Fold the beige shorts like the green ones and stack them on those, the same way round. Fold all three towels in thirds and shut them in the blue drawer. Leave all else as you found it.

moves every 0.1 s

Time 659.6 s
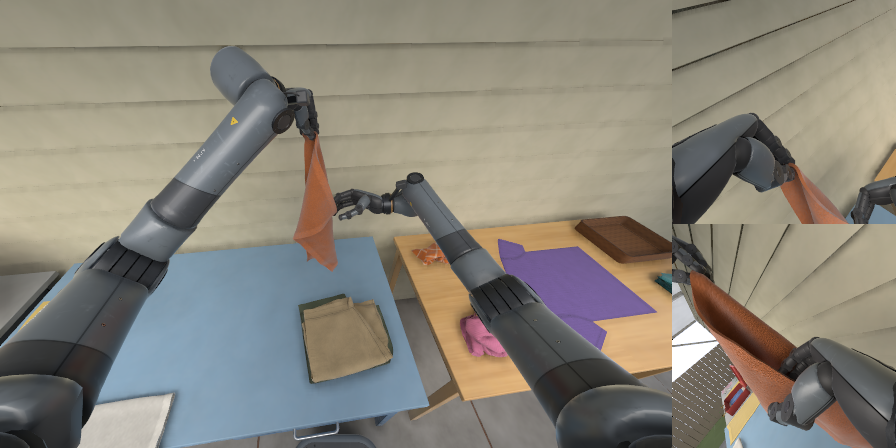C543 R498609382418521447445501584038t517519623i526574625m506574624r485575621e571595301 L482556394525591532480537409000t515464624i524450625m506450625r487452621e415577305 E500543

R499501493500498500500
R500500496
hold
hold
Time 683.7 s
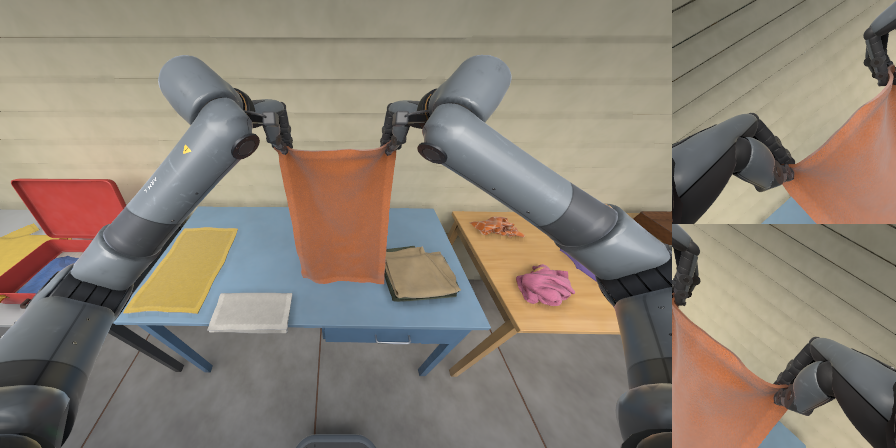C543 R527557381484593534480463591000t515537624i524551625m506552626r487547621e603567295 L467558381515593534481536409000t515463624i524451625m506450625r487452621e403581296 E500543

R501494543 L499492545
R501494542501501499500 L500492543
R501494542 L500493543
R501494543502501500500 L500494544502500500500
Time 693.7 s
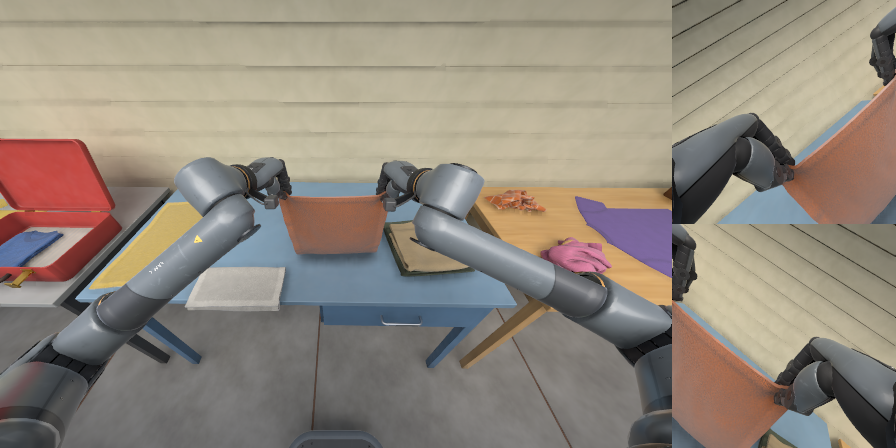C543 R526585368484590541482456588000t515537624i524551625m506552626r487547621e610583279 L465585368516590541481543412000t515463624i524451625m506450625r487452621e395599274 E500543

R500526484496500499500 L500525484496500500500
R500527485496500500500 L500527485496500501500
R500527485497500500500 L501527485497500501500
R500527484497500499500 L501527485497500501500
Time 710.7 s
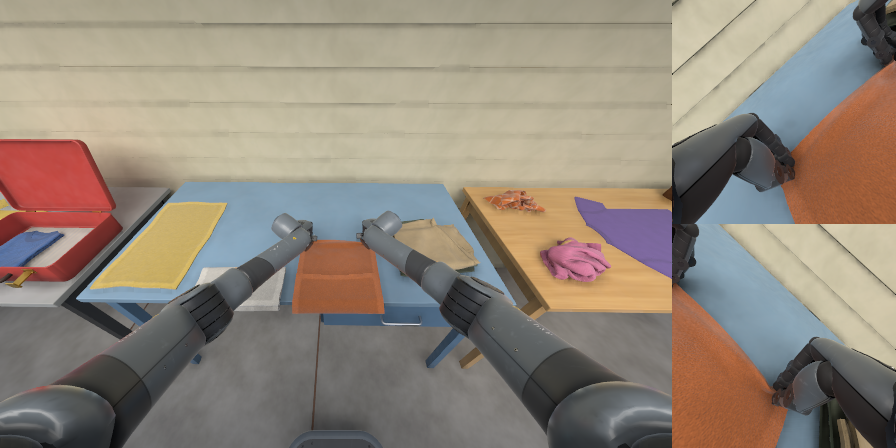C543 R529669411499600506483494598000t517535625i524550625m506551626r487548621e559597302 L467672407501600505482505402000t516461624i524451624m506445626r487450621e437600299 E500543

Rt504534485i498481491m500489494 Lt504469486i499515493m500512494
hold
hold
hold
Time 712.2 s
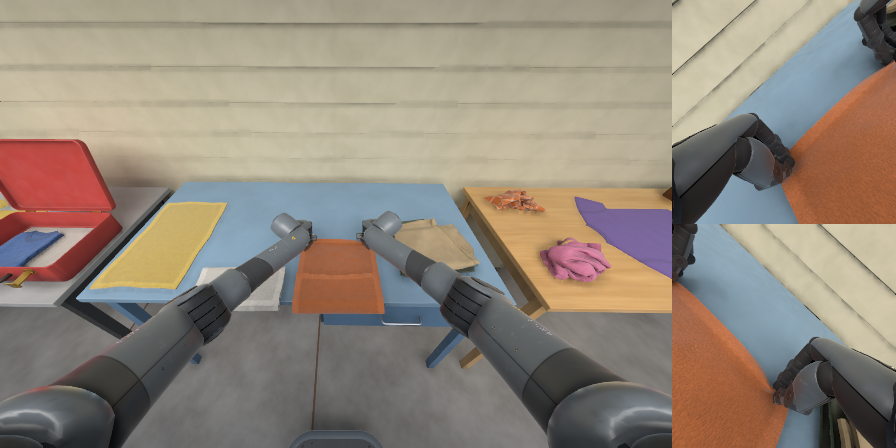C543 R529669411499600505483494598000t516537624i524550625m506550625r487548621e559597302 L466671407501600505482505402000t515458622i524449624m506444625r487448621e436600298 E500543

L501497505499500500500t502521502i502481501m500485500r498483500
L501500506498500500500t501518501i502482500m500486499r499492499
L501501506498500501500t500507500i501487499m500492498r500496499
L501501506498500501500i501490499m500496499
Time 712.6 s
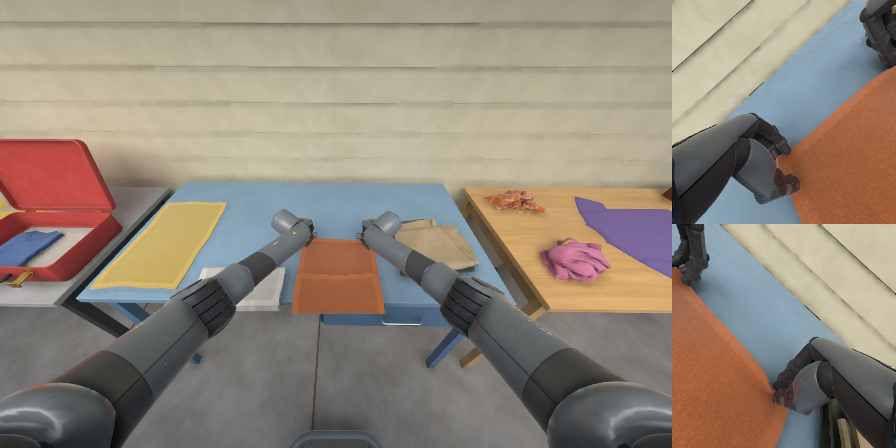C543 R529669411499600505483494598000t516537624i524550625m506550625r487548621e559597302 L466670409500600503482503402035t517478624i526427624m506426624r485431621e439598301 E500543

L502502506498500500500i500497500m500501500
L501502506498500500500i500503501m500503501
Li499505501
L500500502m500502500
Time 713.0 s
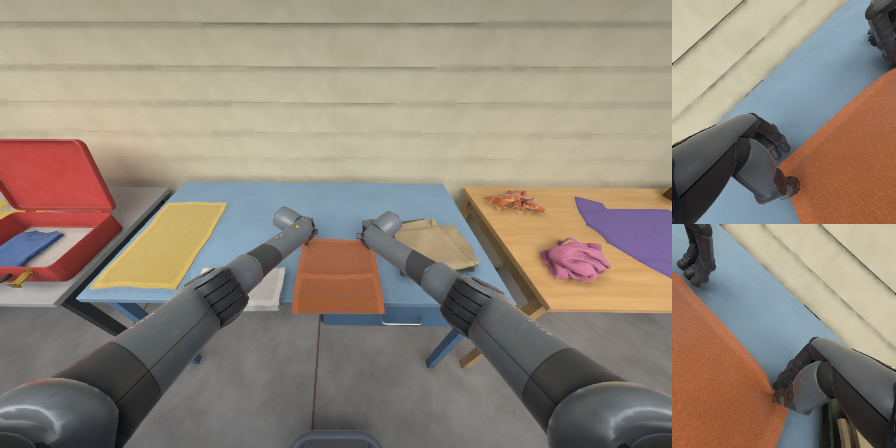C543 R528669411499600505483494598000t516537624i524550625m506550625r487548621e559597302 L467670410500600501482501402036t517479624i526426625m506427625r485428621e444594303 E500543

R501505499
hold
hold
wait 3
L501501501
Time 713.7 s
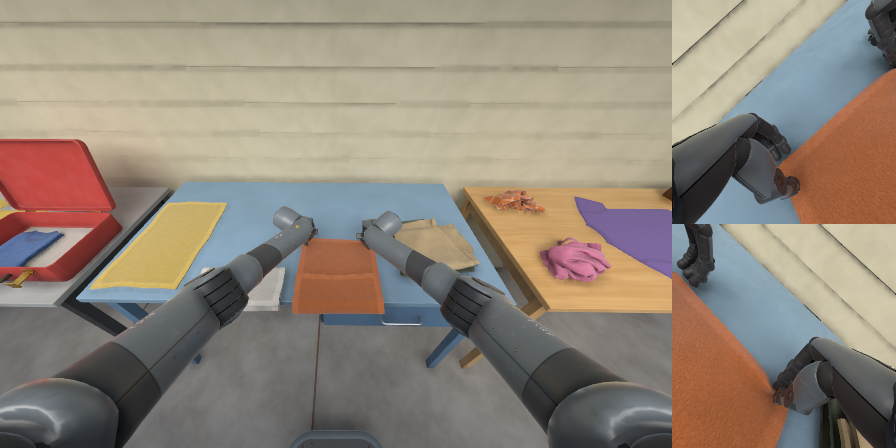C543 R529669410499600505483495598000t516537624i524550625m506550625r487548621e559597302 L467670410500600501482501402034t517479624i526428625m506428624r485428621e444594303 E500543

hold
L501501501
hold
L500501501
hold
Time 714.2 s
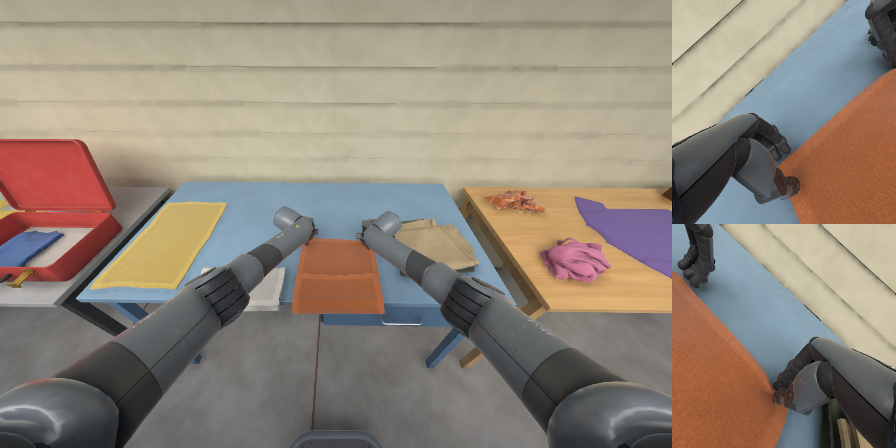C543 R529669410499600505483495598000t516537624i524550625m506550625r487548621e559597302 L467670410500600501482501402034t517479624i526428625m506428624r485428621e445594304 E500543

L500504501
L500507501
L501508501
L501509500
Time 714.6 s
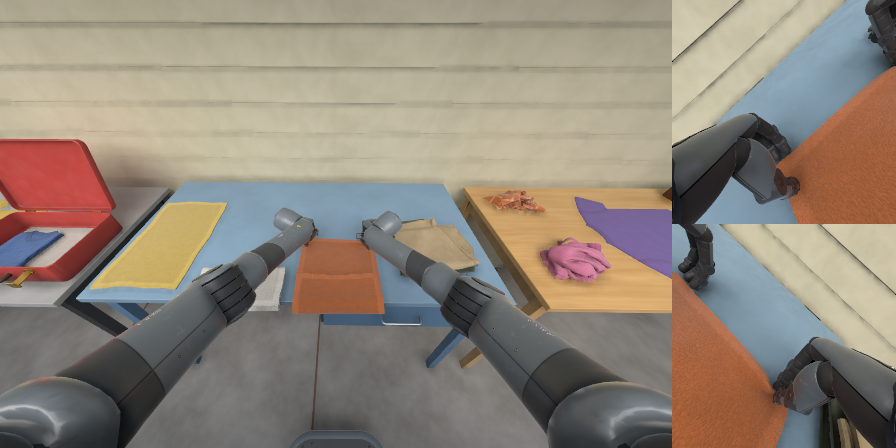C543 R529669411499600506483494598000t516537624i524550625m506550625r487548621e559597302 L467672411500600501482501402035t516479624i526428625m506428624r485428621e449592305 E500543

L500508500
L499507500
L498506501t502499500
hold
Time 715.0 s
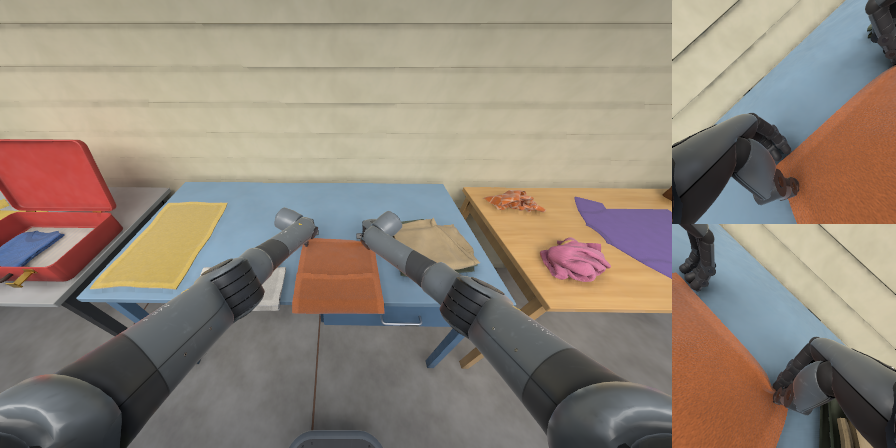C543 R529669411499600506483494598000t516537624i524550625m506550625r487548621e559597302 L467672411500600500482500402035t516479624i526428625m506428624r485428621e452590306 E500543

hold
Lt501498500
L499505500
hold
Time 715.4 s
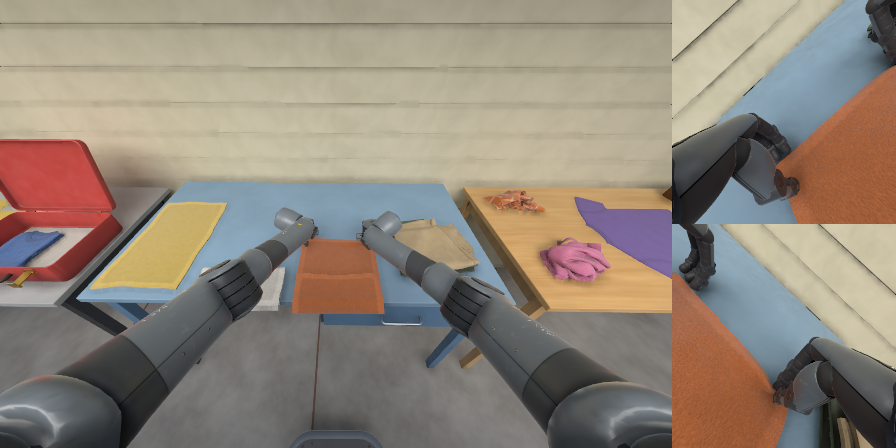C543 R528669411499600506483494598000t516537624i524550625m506550625r487548621e559597302 L467672411500600500482500402035t517479624i526428625m506428624r485428621e451590305 E500543

Lt502498500
L500506500
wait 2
L500506500499500500500t500494500i499506500m500505500r501506500
L501506499497500500500t500495500
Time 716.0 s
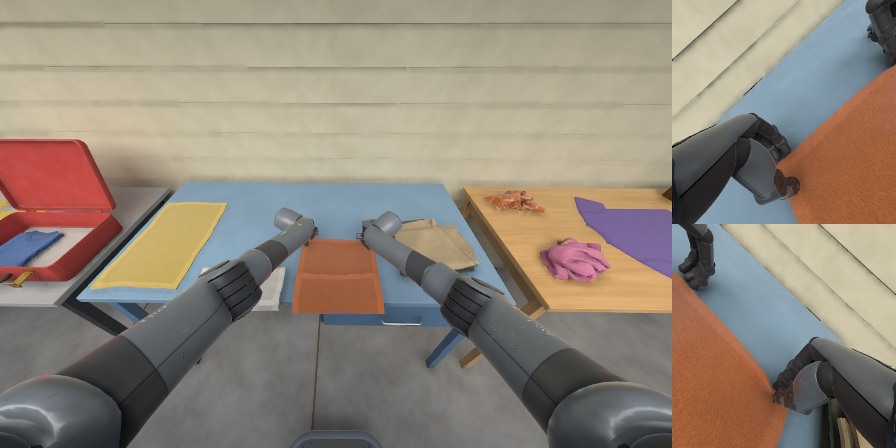C543 R529669411499600506483494598000t516537624i524550625m506550625r487548621e559598302 L467672411500600500482500402033t517478624i526429625m506429624r485429621e452590306 E500543

L500506499497500501500t500495500i499506500m500505500r501506499
L499505499t501495500i499507500m500505500r501506499
L499505498t501495500i499507500m500505500r501506500
L498505498t501494500i499507499m500505500
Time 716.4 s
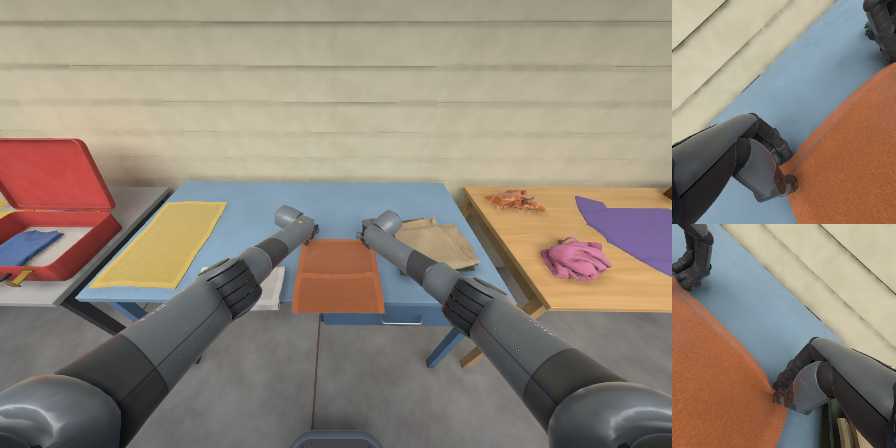C543 R528668410499600505483494598000t516537624i524550625m506550625r487548621e560597302 L467671410499600497482497402022t516475624i525437625m506436625r486438621e450591305 E500543

L498505498t501494500i499507499m500505500r500505500
L498505498t501494500i499506500m500505500r501506500
L498506498t501493500i500505500m500505500
L498506498t501493500i499506500m500505500r500505500
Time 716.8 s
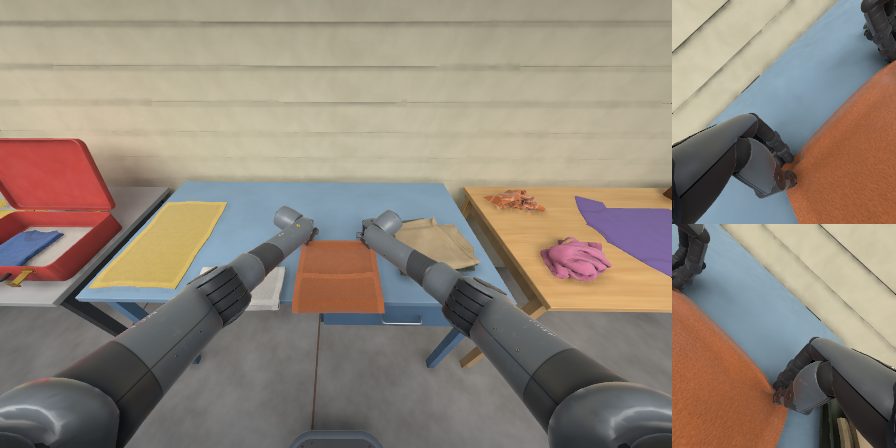C543 R528668411499600506483494598000t516537624i524550625m506550625r487548621e560597302 L467671409499600497482497402011t516470624i524444625m506441625r487444621e445593304 E500543

L498506498t501498499i499507499m500505500r501506500
L498506498i499507499m500505500r501506500
L498506498m500506500r501506500
L499506497m500506500
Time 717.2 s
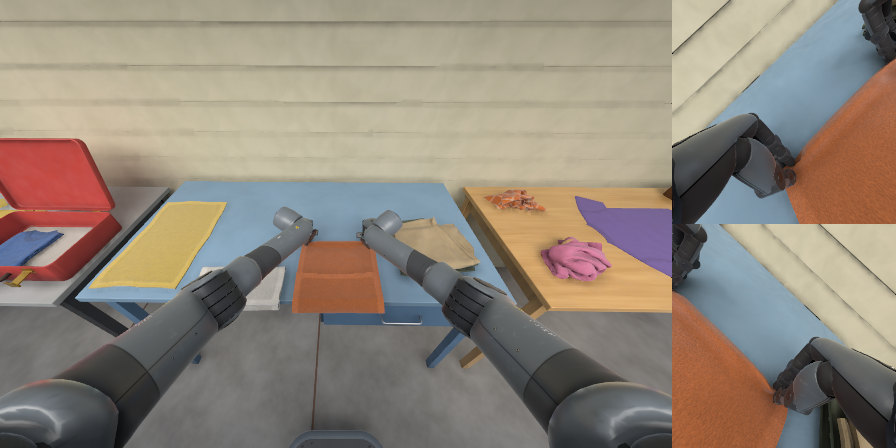C543 R528668410499600505483494598000t516537624i524550625m506550625r487548621e560597302 L467671408499600497482497402004t516468623i524449625m506447625r487451621e443595303 E500543

Lm500506499
Lt501489498i499507498m500503498
L498506499t502478493i499513495m500506496
Lt504470488i499517492m500508495
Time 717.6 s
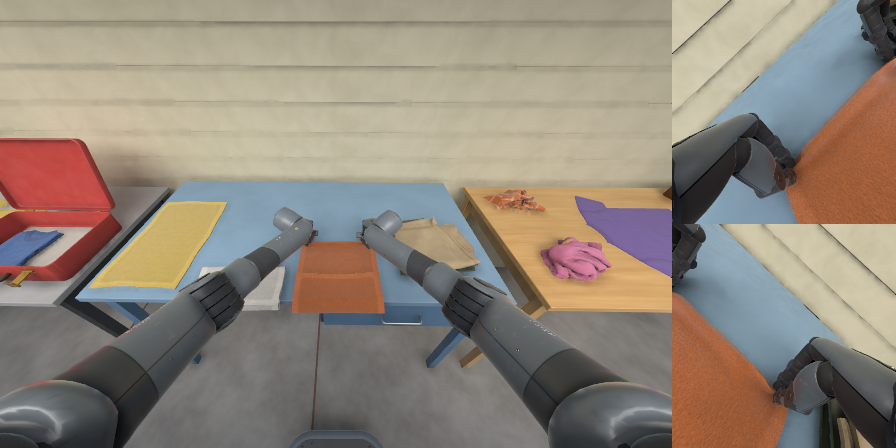C543 R528668411499600505483494598000t516537624i524550625m506550625r487548621e560597302 L467671408499600497482497402001t517468623i524451624m506449625r487453621e442596302 E500543

L498506500500499500500
Lt504472488
Lt504472489i499517492m500509495
hold
Lt504471488
Lm500510495
hold
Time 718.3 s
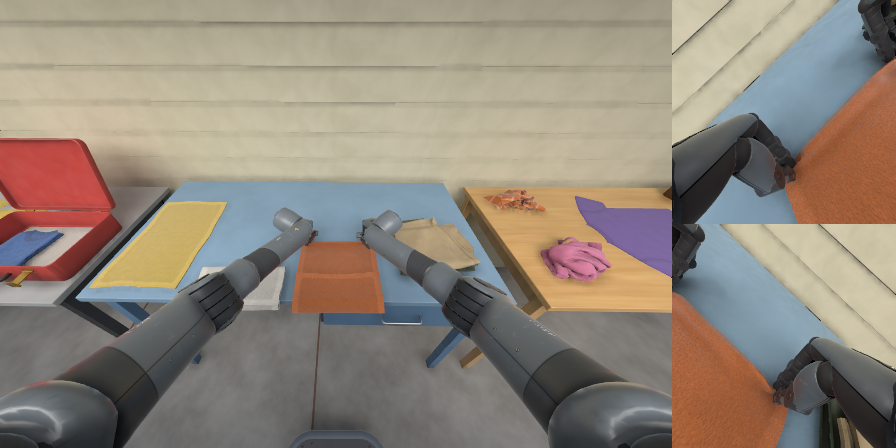C543 R529668411499600506483494598000t516537624i524550625m506550625r487548621e560597302 L467671408499600498482498402000t517466623i524451624m506449625r487453621e442596302 E500543

Re497498500 Le503498500
R501504501499500500500 L498504501501500500500
R501502502498500500500 L498501501502500500500
R501500503497500499500 L498498502503500499500
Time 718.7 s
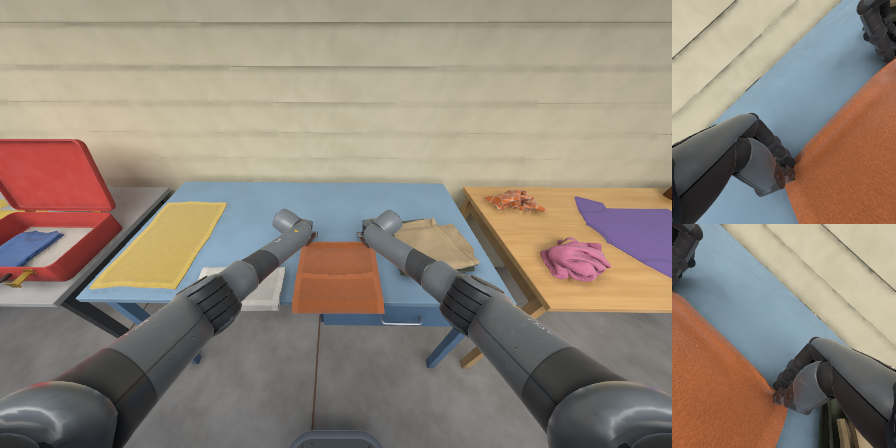C543 R529668411499600504483496598000t516537624i524550625m506550625r487548621e559597302 L467671407500600500482500402000t516465623i524451625m506449625r487453621e441597301 E500543

R501498504 L499496504503500499500
R500496504499500500500 L499495506t504478490m500508496
R500495504 L500495507501500500500
R501495504501500500500 L501495507501500500500i499516492
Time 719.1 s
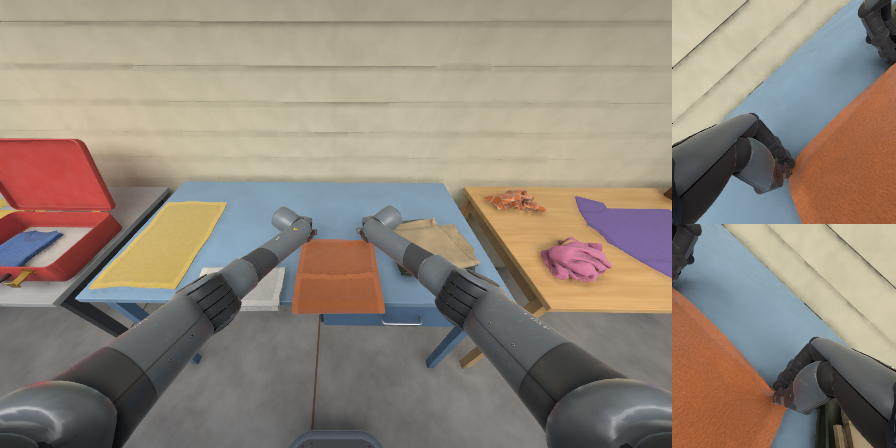C543 R529667412499600502483498598000t516537624i524550625m506550625r487548621e557594304 L466669410500600502482502402000t515458621i524453624m506453624r487453621e441596301 E500543

R501497503 L500496507501500500500
R500498503 L500498506501500500500
hold
R500499501 L500500501
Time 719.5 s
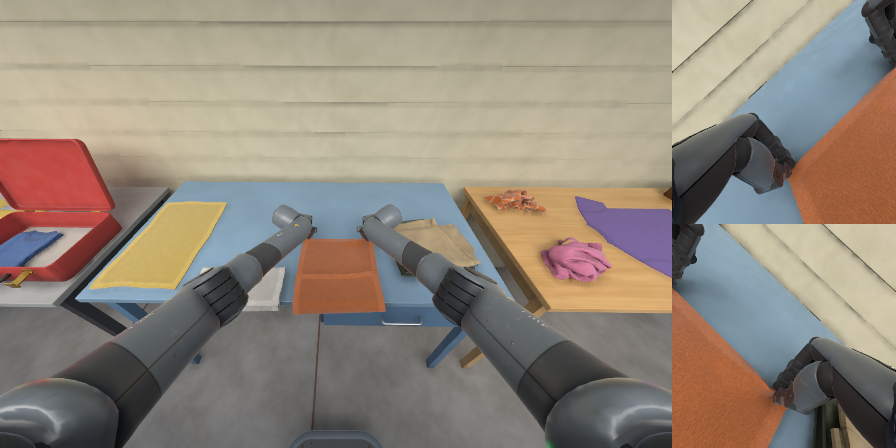C543 R529666413499600503483497598000t516537624i524550625m506550625r487548621e555594304 L466668412500600503482503402000t515458621i524452624m506453624r487453621e444594303 E500543

hold
hold
hold
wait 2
L500500499
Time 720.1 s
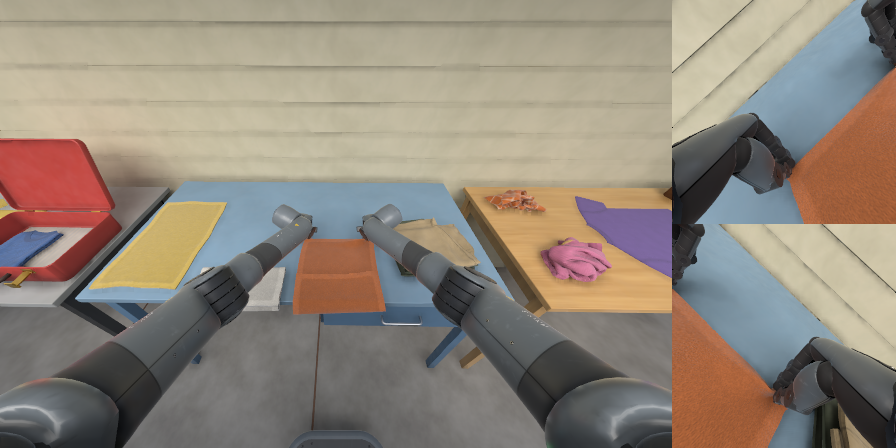C543 R529666413499600503483497598000t516537624i524550625m506550625r487548621e555593304 L466668412500600503482503402000t515458621i524452624m506453624r487453621e445593303 E500543

hold
hold
L500500500
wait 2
R500495498501500500500 L501495498501500500500
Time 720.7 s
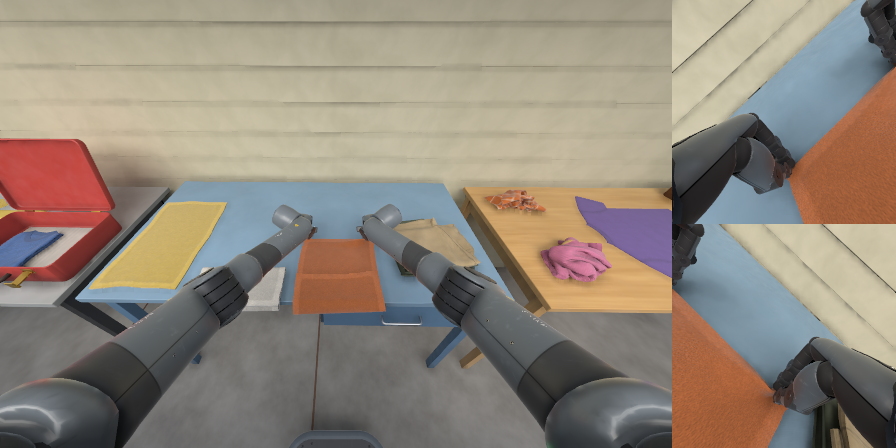C543 R529666413499600503483497598000t516537624i524550625m506550625r487548621e555593304 L466668412500600503482503402000t515458621i524452624m506453624r487453621e444594303 E500543

R499489496502500500500 L501489494502500500500
R500484493503500501500 L499483490503500499500
R499479491504500501500 L500478487503500499500
R500478488504500501500 L500477484503500499500
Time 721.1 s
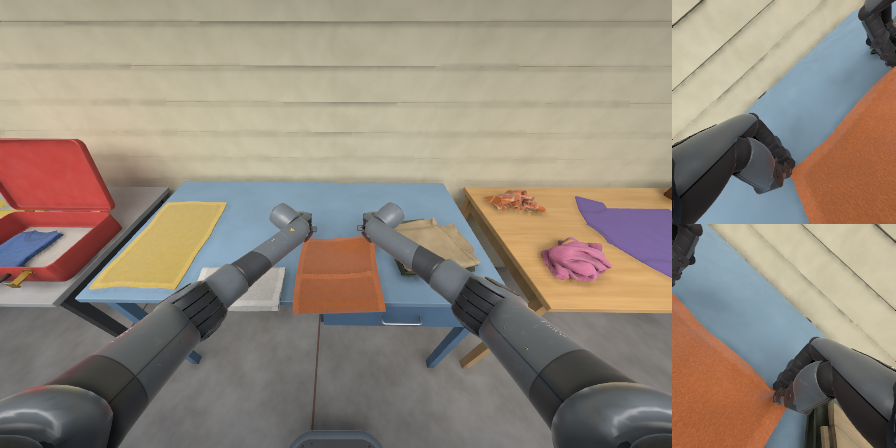C543 R528659411499600508483492598000t516537624i524550625m506550625r487548621e566597300 L467662408501600507482507402000t515458621i524452624m506453624r487453621e433600298 E500543

R500479486504500501500 L501478483504500499500i499514493m500504497r500496500
R500481485504500501500 L500481482505500499500t503486494i499508496m500501498
R499482483505500501500 L500482481506500499500t502494498i500503498m500499500
R500482481506500501500 L499483479506500499500t501503501i500499500m500497501
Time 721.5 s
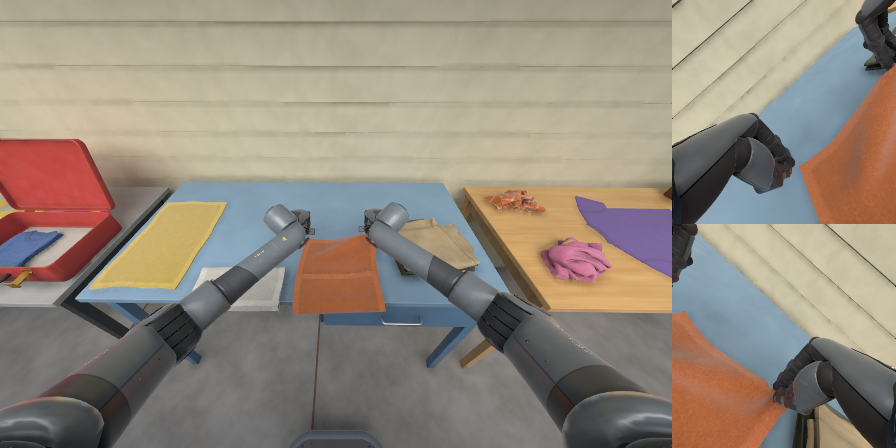C543 R528651404497599515483485597000t516537624i524550625m506551625r487548620e576601294 L467653401502599515483515403000t516457621i524450624m506451624r487449621e423606289 E500543

R500483479506500501500 L499483478506501498500t500505501i500498500m500497501
R500485478506500501500e520507481 L500485477506501498500e481508480
R500486477506500501500 L500486477505500499500t500503500
R500488476506500501500 L500488476505500499500t501497498i500502499m500501499
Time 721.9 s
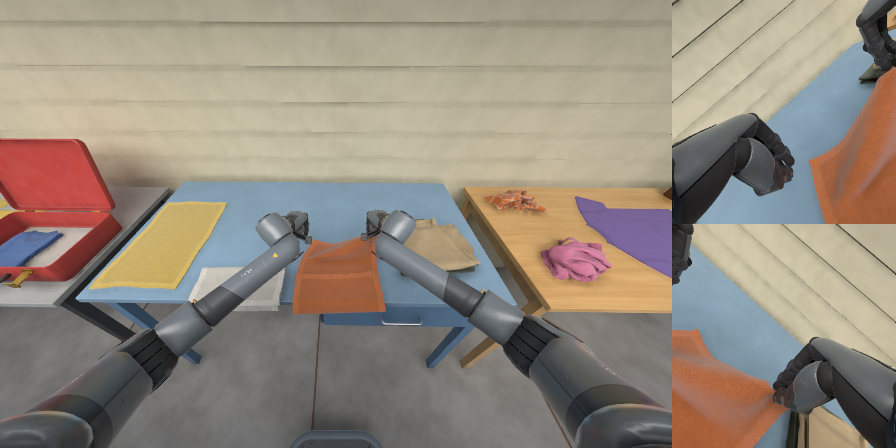C543 R528643395496597524484475596000t516537624i524550625m506551625r487548620e585605285 L467645392504597524483524405000t515462622i524448624m506448625r487449621e415610280 E500543

R500491475506500501500 L499490476506500499500t502486495i499509497m500505498
R500494474506500501500 L499494474507500499500t504477490i499514493m500508496
R500496474507500501500 L499497473507500498500t500507503i500498501m500499501
R500500473507500501500 L499501473507500498500t500505503i500497501m500498501
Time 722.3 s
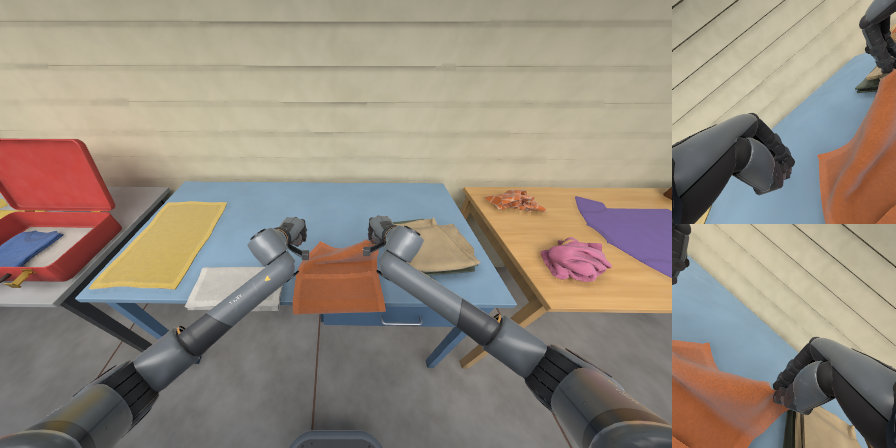C543 R528640384495594534484466593000t516538624i524550625m506551625r487548620e591610274 L467642381506594534483534408000t515458620i524450624m506450624r487449621e410615268 E500543

R499504473507499501500 L499505473507500499500
R500507473507500501500 L500507473507500499500t500500501
R500509474507500502500e503511468 L500509474507500498500t501497500
R499511474507500502500e501510467 L500511475507500498500
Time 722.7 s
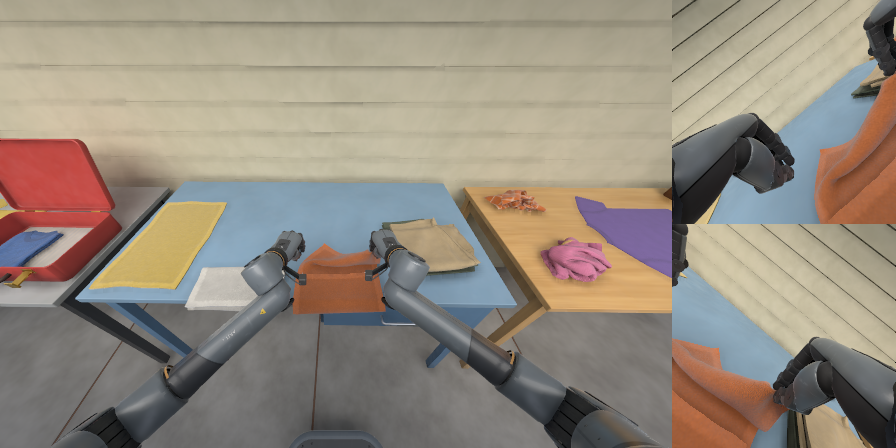C543 R528642373492590544485456588000t516538624i524550625m506551626r487548621e593615260 L467644369508590544484545412000t516462623i524447625m506448625r487449621e410620252 E500543

R499512474507500501500 L500512475507500499500t501497500e505508465
R500513475507500501500 L499513476507500499500t501498499i500503499m500502499e509508463
R500513476508500501500 L499513476507500498500t502487495i499510496m500505497e516509461
R500515477508500501500 L499515477507500498500t504477490i499516493m500508496e523508459
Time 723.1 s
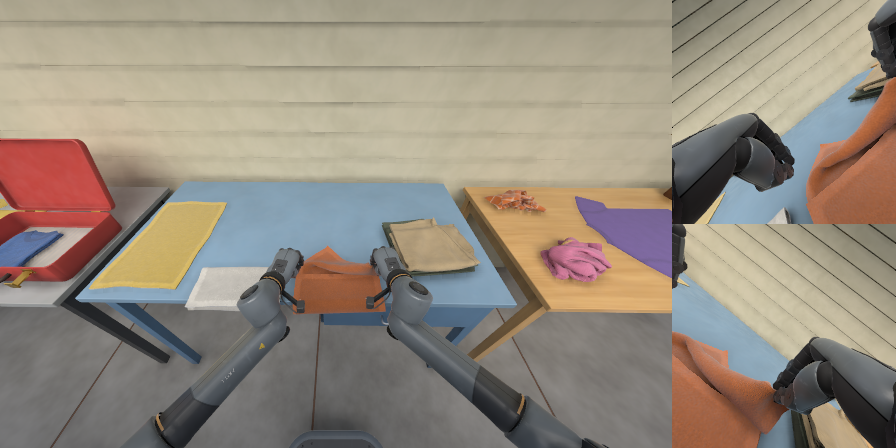C543 R528647362491584554486446583000t516538624i524550625m506551626r487548620e591620245 L467649359510584553485554417000t516459623i524449625m506449624r487449621e415624236 E500543

R499517478507500501500 L500517478507500499500e532508459
R499518479507500501500 L500518480507500499500t502487494i499509496m500504498e544507459
R499520480506500502500 L499520481507500499500t501496498i500504498m500501499e560504459
R500520480504500501500 L499520480t500503500i500501500m500499500
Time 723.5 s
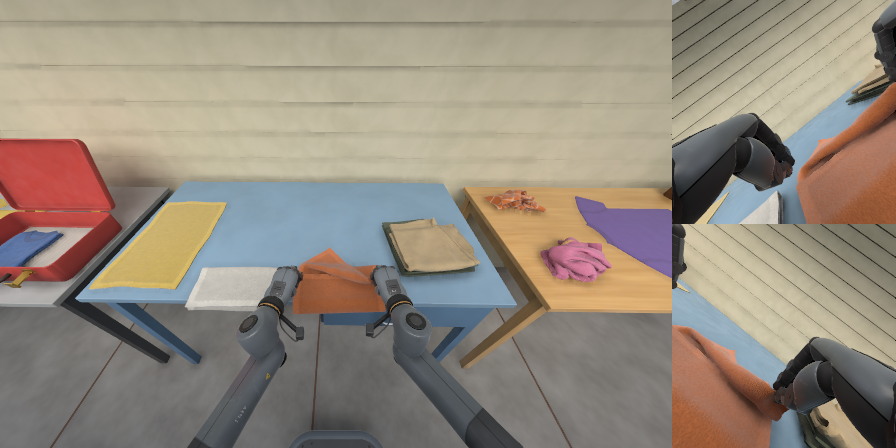C543 R528655353490578562487437577000t516538624i524550625m506551626r487548620e581624229 L467656350511578562486563424000t516458622i524449624m506450624r487449621e433627219 E500543

R500519480 L499520480502500500500i500501500
R500515484501499500500 L499515485i500501500e547493482
R500510489e504498493 L500511489
R500505494 L499505495
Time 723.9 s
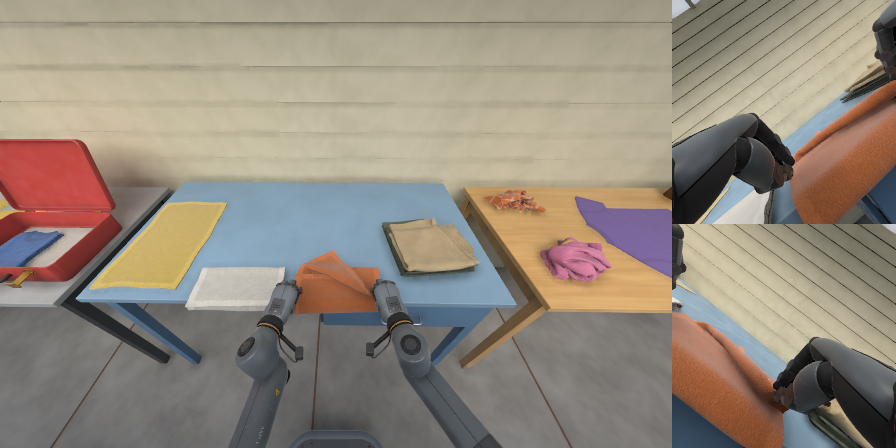C543 R528661346489576563487436575000t516538624i524550625m506551626r487548620e578624221 L467663343511577563486564425000t516461622i524449625m506449624r487449621e452624210 E500543

R499502498 L498502498t501499500m500501500
hold
Lt501498500
hold
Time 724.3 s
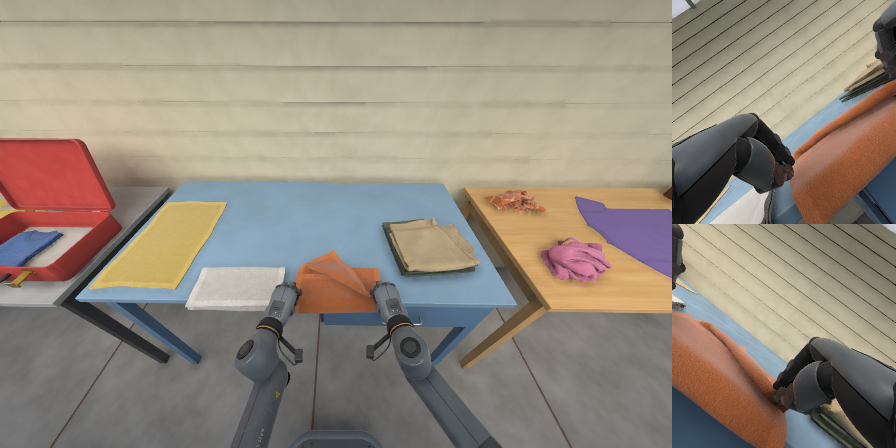C543 R528661346489577563487436575000t516538624i524550625m506551626r487548620e579624221 L467663342511577563486564425000t516461622i524449625m506450624r487449621e453624210 E500543

hold
L500499501i500502500
hold
Lt501498500i500503499
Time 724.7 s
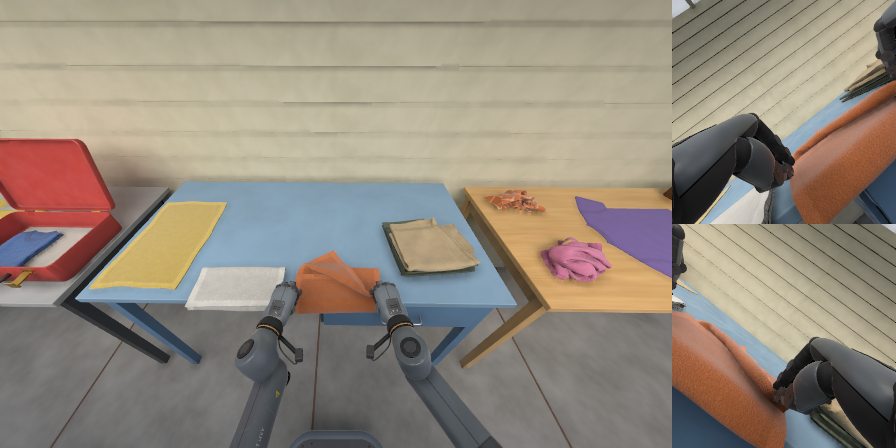C543 R528661346489577563487436575000t516538624i524550625m506551626r487548620e579624221 L467663343511577563486564425000t516460623i524449625m506450624r487449621e453624210 E500543

L501500500
hold
hold
L500491503497501500500t501499500i500500499m500498500r500498500
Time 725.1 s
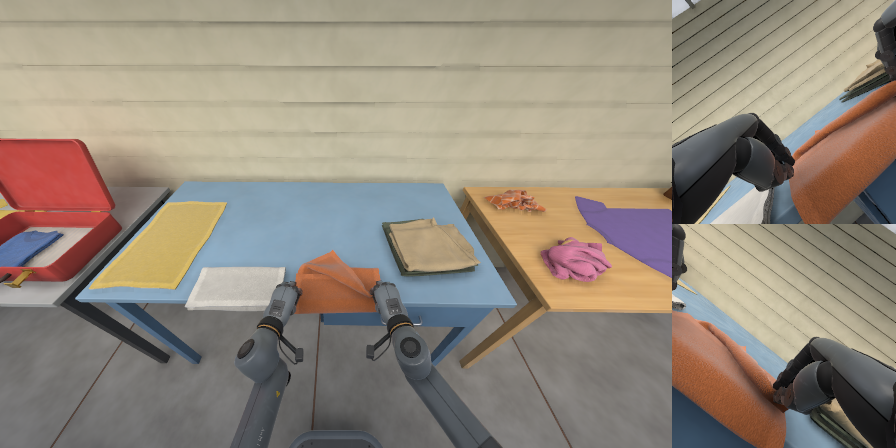C543 R528661346489577563487436575000t516538624i524550625m506551626r487548620e578624221 L467663343511577563486564425000t516460623i524449625m506450624r487449621e453624210 E500543

L500482506494502501500t501507500i501491500m500490501r499490500e412504518
L499479509491503501500t500515501i501485501m500485501r499486500e397495537
L499481510489504502500t500517501i502484501m500482501r498483500e411486549
L502482513487505503500t500513500i501486500m500487499
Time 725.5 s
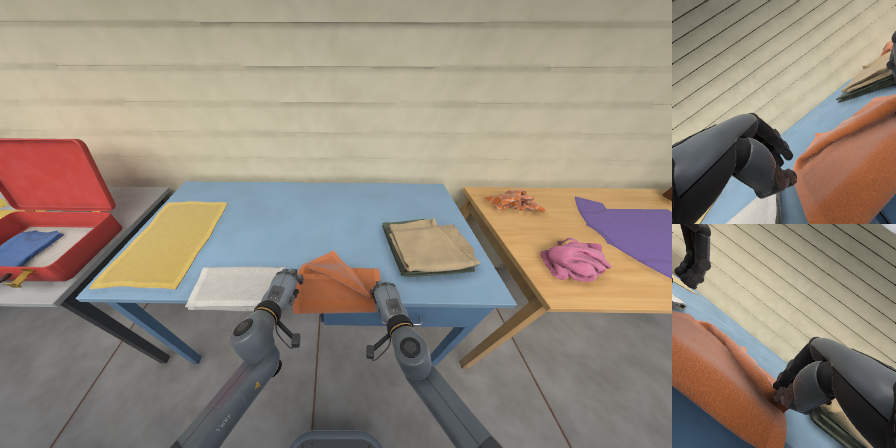C543 R528662346489577563486436575000t516538624i524550625m506551626r487548620e579624221 L467655346512584553482555418020t517472624i525436625m506436625r486436621e415623223 E500543

L506485520487505504500m500492499r499492500
L509488527487506505500
L512491530488506504500
L515493532489505504500
